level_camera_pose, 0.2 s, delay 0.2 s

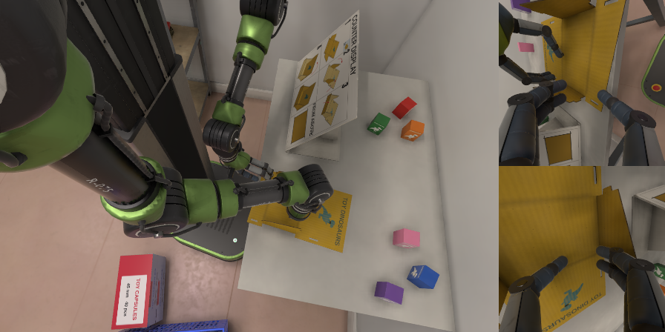R 171 801 237, 17 88 44, 32 -47 82, 41, tips 0 -30 146, 12 29 147, -12 29 147. L 55 786 296, 71 67 -23, -63 74 21, 45, tips 0 32 146, 12 -30 147, -12 -30 147. Base. Camera 844, 2 92 39, 100 -2 0
R543700309517588544532453582041t500500500i500500500m500500500 L514696324571567477437574521045t500500500i500500500m500500500 B500500500

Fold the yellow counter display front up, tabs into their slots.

R543705309516588544530453583041t500500501i500500501m500500501 L514697324571567477437574521046t500501500
